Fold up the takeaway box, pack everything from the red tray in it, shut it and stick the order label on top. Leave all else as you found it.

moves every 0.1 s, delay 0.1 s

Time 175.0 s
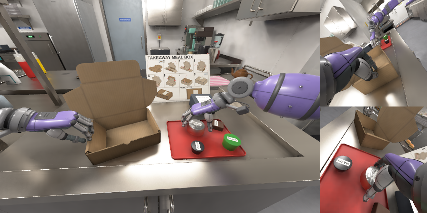C534 R540586336500600500405500531096t515490624i521604625m504604625r487605622e612530276 L436573310534593515413537466008t515464624i521442625m504442624r488442622e379548228 E486534

Rt500506500i500495500m500495500r500495500 Lm500500503
Rt500504500i500496500m500495500r500495500 Li500501500
Rt500504500i500496500m500495500r500495500
Rt500505500i500496500m500495500r500495500
Rt500504500i500496500m500495500r500495500 Li499501500
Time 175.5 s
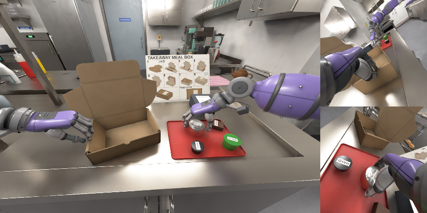C534 R540586336500600500405500531080t515500625i521595626m504595625r487596622e612531276 L436573310534593515414537466007t515464624i521442626m504442625r488442622e379548228 E486534

Rt500504500i500501500m500495500r500495500 Lm500500503
Rt500504500m500495500r500495500
Rt500502500i500499500m500499500r500496500
Rt500507500i500495500m500498500 Lm500499502
Rt500513501i500492501m500496500
R499493501t500515500i500493501 L499508500
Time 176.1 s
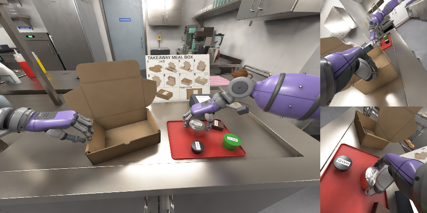C534 R540586336500600500405500531075t515503624i521594626m504592625r487588622e612531276 L436573310534593515414537466007t515464624i521442626m504443625r488442622e379548228 E486534

R499480501i500492501m501494500r500499500 L499502499
R499470501i499491500 L500494500i501500499
R500466500 L500486500
R500473500 L501484500i500499500e499491502
R500485500 L500489500m500500499e499493501
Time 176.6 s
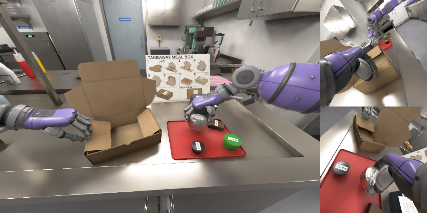C534 R541576335500600500405500531072t515505625i521592626m504592626r488587622e613529275 L436570309533593513413536466007t515464624i521443625m504442627r488442622e379547228 E486534

Lm500500498
hold
hold
hold
R500517500t501519499i499490500m500493499 L500486500
